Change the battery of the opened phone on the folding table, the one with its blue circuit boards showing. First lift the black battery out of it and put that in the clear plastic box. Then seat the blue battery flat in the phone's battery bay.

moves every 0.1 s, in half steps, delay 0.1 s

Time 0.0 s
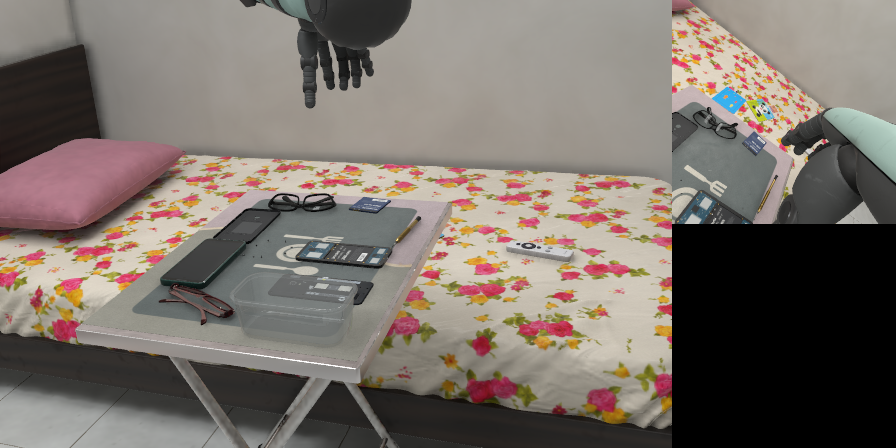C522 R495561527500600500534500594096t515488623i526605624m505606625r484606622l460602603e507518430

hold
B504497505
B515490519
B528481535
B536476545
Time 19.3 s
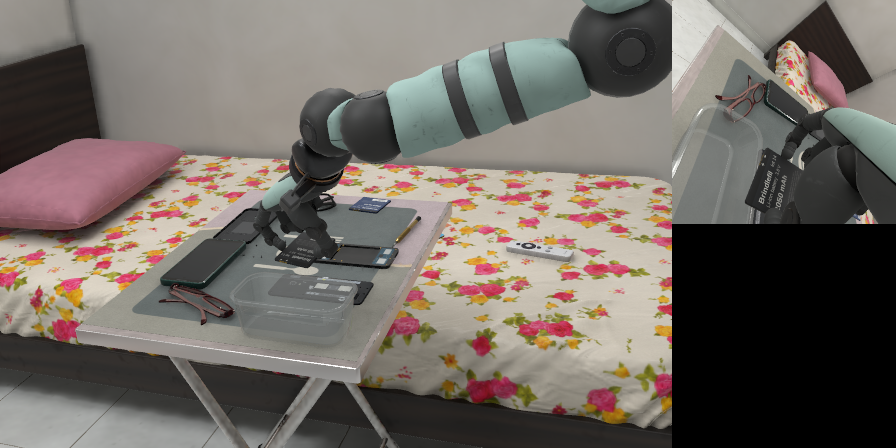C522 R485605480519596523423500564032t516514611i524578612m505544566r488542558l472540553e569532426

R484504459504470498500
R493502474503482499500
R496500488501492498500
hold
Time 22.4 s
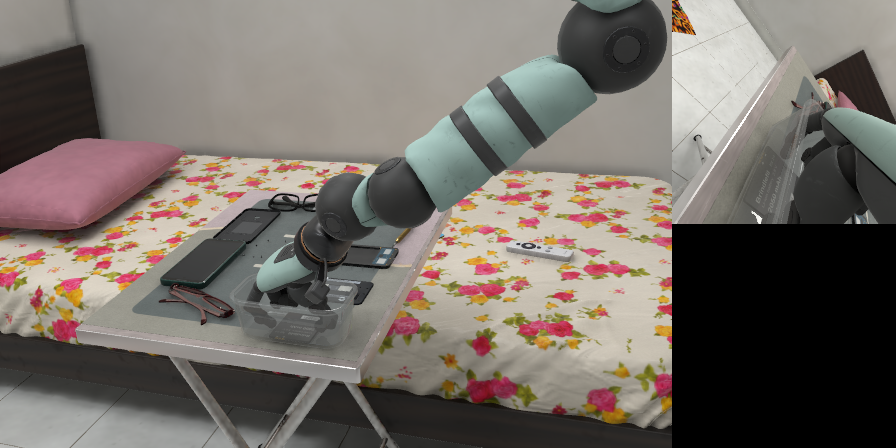C522 R482626470514594531409500542036t515511615i524581616m505544566r488542558l472540553e567533432

R500486500m500500505r500499504l500499503
R500468500m500500506r500499505l500498505
R500446500m500500506r500499505l500499504
R500432500t500499500r500499504l500499503
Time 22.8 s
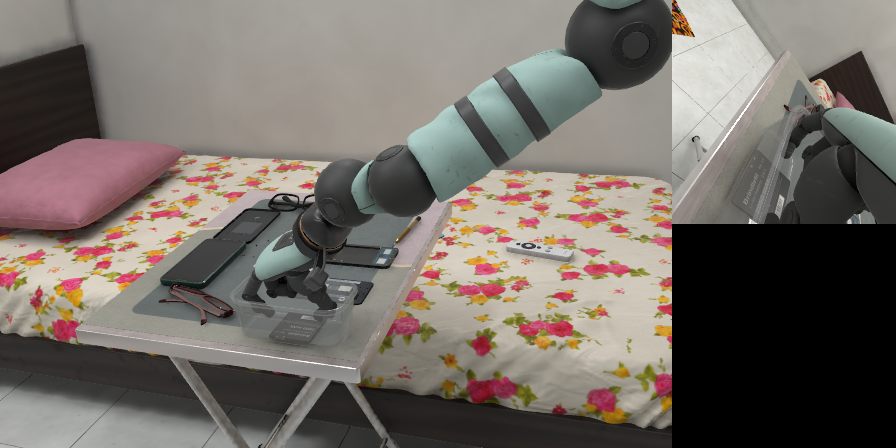C522 R482620470514594531410500543036t516511615i524581616m505544571r489541562l473538557e569532432

R500426500m500500502
R500440500
R500460500m500500501l500500501
R499482502
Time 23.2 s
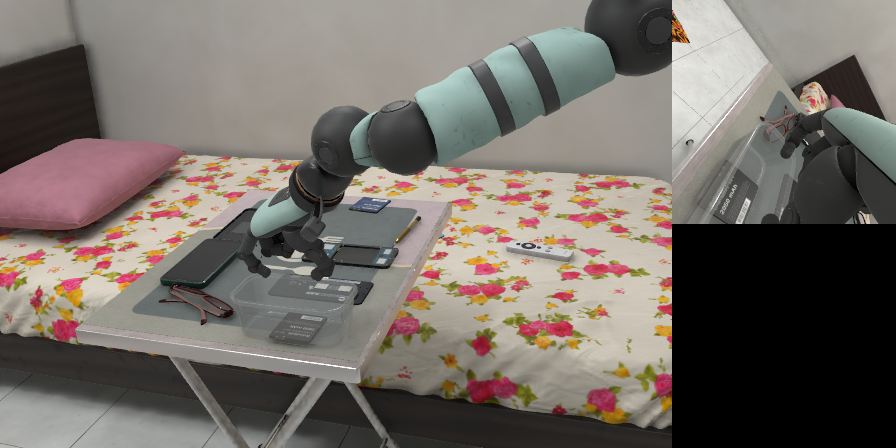C522 R482606470514594531409500542037t515511615i524581616m505544574r489540566l473538559e574530435

R499496502
R500500500
hold
B501500499
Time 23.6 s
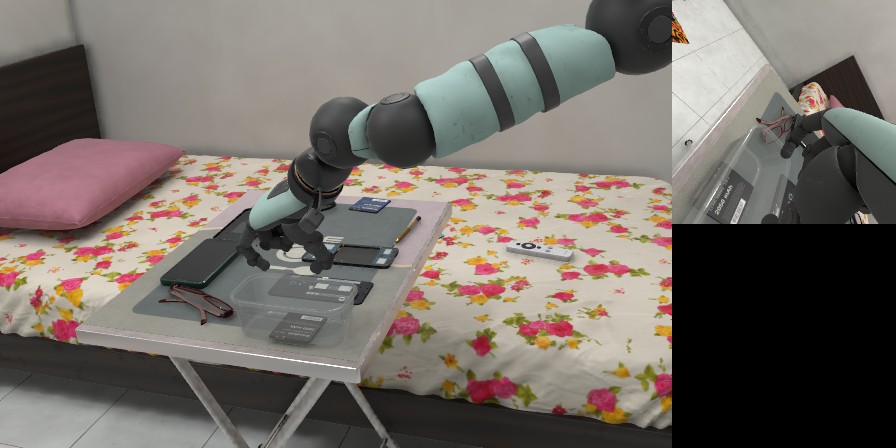C522 R482605470514594531409500542037t515511615i524581616m505544574r489540566l473538559e574529436

B506504491
B517511475
B529518459
B539523446
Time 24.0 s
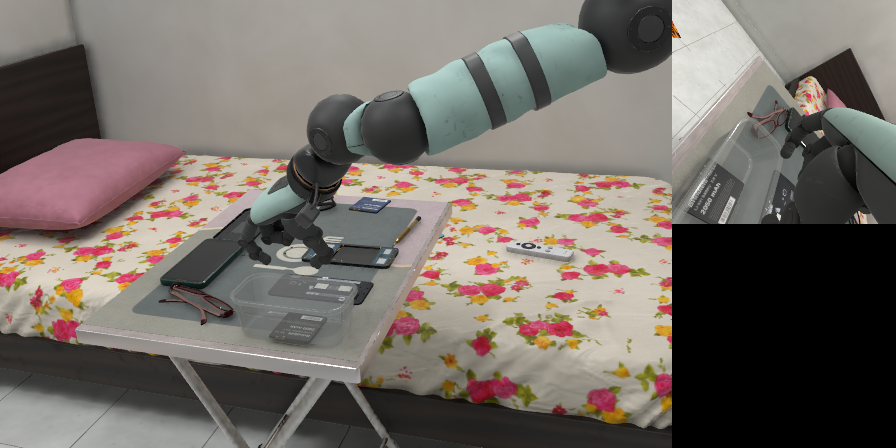C522 R482605477516594530412500547037t515511615i524581616m505544574r489540566l473538559e573530438

B545526438
B546527436
B544526439
B538522447
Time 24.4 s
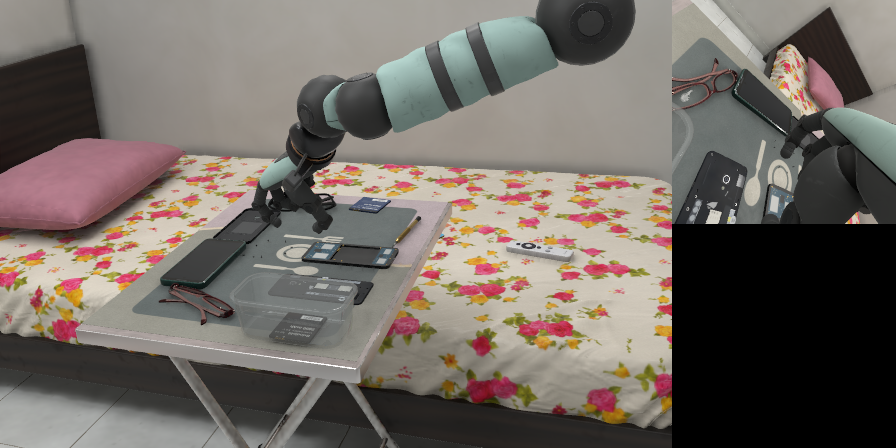C522 R484605508521594526422500563037t515511615i524581616m505544574r489540566l473538559e566530451

B529516459
B517510475
hold
hold
